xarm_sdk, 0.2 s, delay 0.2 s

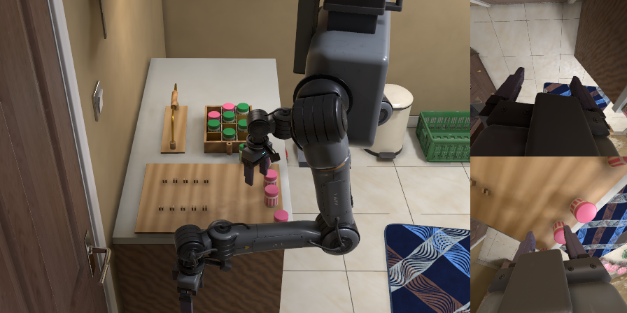R 239 -177 976, 0 0 -100, -52 -85 0, 59. L 310 344 972, 0 0 -100, 0 -100 0, 94. Base. Camera -6 1328 2253, 16 -77 -62, -98 -21 1
right.set_servo_cartesian([238.6, -177.0, 976.1, 179.9, -0.2, -31.4])
right.set_gripper_position(534)
left.set_servo_cartesian([310.0, 344.1, 972.0, 180.0, 0.0, 0.0])
left.set_gripper_position(850)
base.move(0.0, 0.0, 0.0)

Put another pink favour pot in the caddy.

right.set_servo_cartesian([180.6, -101.9, 975.3, 180.1, -0.1, -31.3])
left.set_servo_cartesian([310.1, 344.1, 972.3, 180.0, 0.0, 0.0])
